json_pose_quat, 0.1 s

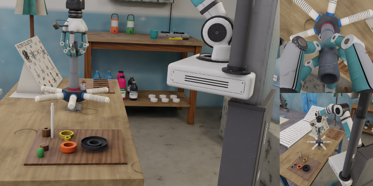R 646 109 246, 0 0 -100, 40 -92 0, 32, tips 0 -22 145, 20 -16 146, 25 11 145, 0 23 144, -19 2 144. Base. Camera -266 1235 482, 44 -85 -27, -88 -47 6
{"arm": {"position": [0.646, 0.109, 0.246], "rotation": [0.002, -0.979, -0.205, 0.002], "gripper": 0.032, "thumb": [0.000, -0.022, 0.145], "index": [0.020, -0.016, 0.146], "middle": [0.025, 0.011, 0.145], "ring": [0.000, 0.023, 0.144], "little": [-0.019, 0.002, 0.144]}, "base": [0.000, 0.000, 0.000]}

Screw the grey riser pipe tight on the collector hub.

{"arm": {"position": [0.648, 0.109, 0.246], "rotation": [0.001, -0.937, -0.350, 0.004], "gripper": 0.015, "thumb": [0.001, 0.000, 0.132], "index": [-0.008, 0.010, 0.123], "middle": [-0.012, -0.003, 0.124], "ring": [-0.002, -0.012, 0.126], "little": [0.013, -0.010, 0.124]}}
